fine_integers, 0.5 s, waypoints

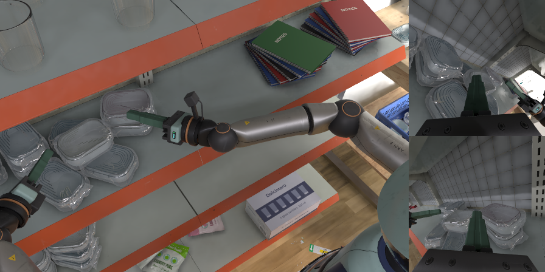R 631 221 1147, 81 59 -8, 53 -77 -36, 0. L 631 434 1140, 75 -63 -19, -33 -60 73, 0. Camera 19 411 1847, 52 -34 -78, -54 -84 0
63096,22114,114739,-19090,-2482,-15592,0,63069,43415,114046,19076,1292,11348,0

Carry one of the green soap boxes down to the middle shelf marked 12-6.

65531,23408,112869,-19573,-925,-13753,0,65609,43649,112955,21674,-381,12412,77
